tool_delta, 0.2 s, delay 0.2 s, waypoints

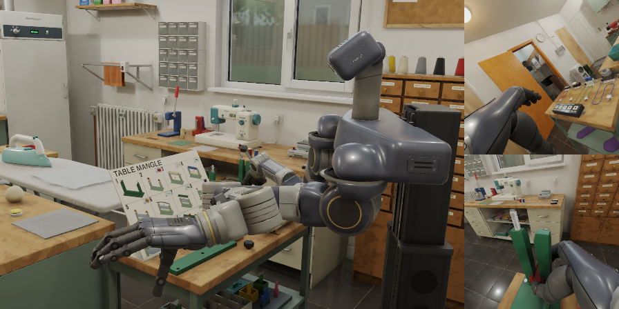R 73 577 1957, -52 75 40, 59 -2 81, 27, tips 15 26 124, 24 68 125, 7 68 125, -10 43 55, -22 42 51. L -160 362 697, -57 81 -15, 78 59 20, 96, tips 15 12 123, 21 -106 124, 4 -106 125, -13 -107 122, -28 -104 102. Base. Camera 644, 1 22 98, 100 -3 0

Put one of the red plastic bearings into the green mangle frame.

R500500501500500500502t500498500i500502500m500502500r500500500l500500500 L500500500 B500500500
